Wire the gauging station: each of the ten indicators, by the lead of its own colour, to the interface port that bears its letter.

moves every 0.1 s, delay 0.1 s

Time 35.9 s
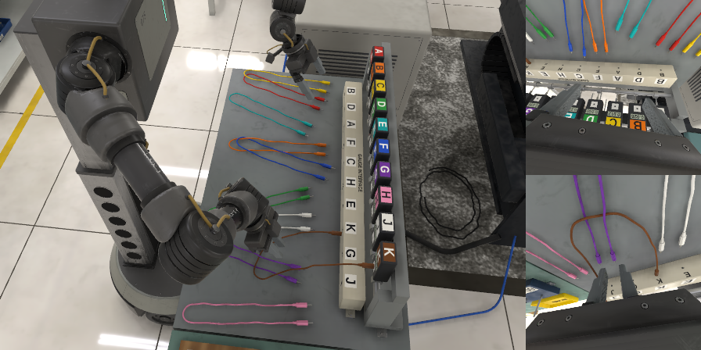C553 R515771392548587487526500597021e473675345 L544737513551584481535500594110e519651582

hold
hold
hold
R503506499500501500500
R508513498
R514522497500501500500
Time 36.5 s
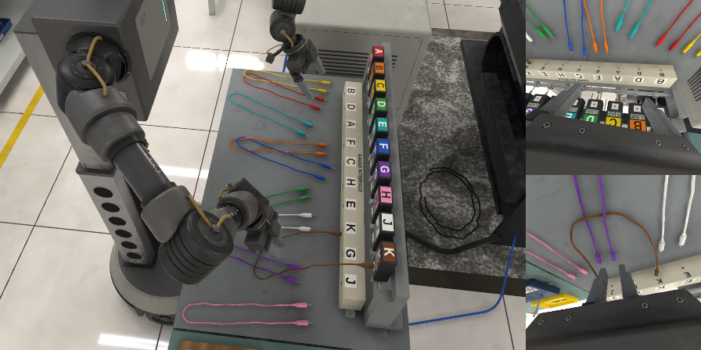C553 R515771392548587487526500597021e474675345 L544737513551584481535500594110e519651582

R518528495500501500500
R518530495500501500500e507513511
R516528496
R513522497
R509517497
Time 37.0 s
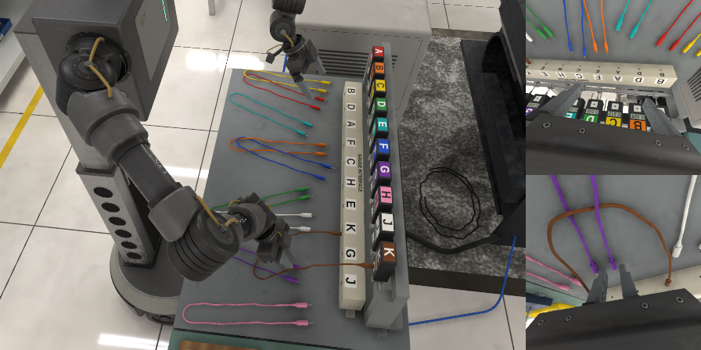C553 R523784389548587486528500596021e476681349 L544737513551584481535500594110e519651582

R505509498
hold
R500500500
R500500500500501500478
hold
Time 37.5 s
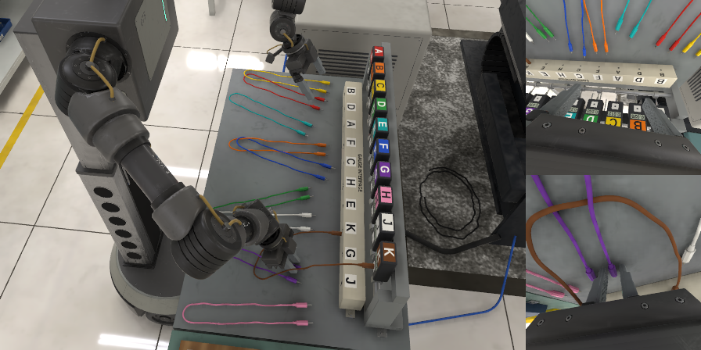C553 R525789389548587486528500596021e477684351 L544737513551584481535500594110e519651582

hold
hold
hold
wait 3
R495492502
R490483503
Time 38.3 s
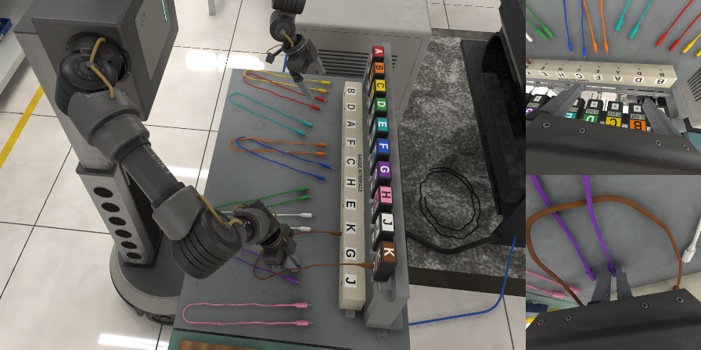C553 R525789389548587485529500596011e477684351 L544737513551584481535500594110e519651582

R483469505e495484488
R479460506e496479487
R479454507500499500500e498475488
R485451507500497500500e500473490
R504452505500493500500e502470492
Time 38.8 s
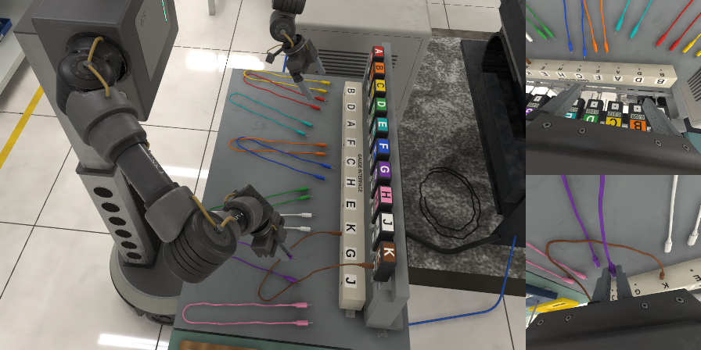C553 R518775391548587486528500596011e475677346 L544737513551584481535500594110e519651582

R524459502500489500500e502471495
R540482500500489501500
R544508499500491501500
R540532498500494500500
R535544497e510526517
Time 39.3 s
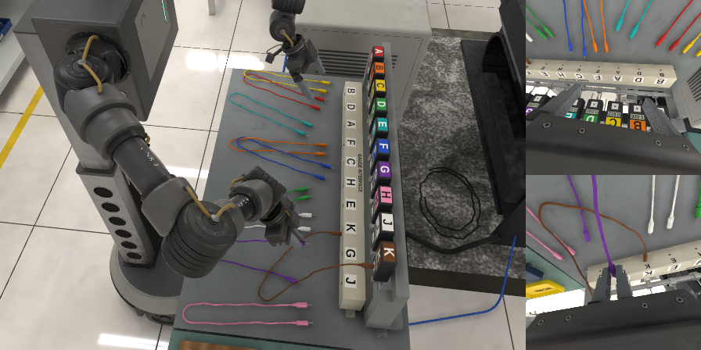C553 R528762392549587493515500599011e476668345 L543737513551584481535500594110e519651582

R530546500e513527521
R528541503e516525525
R524528504
R518515503
R511506502
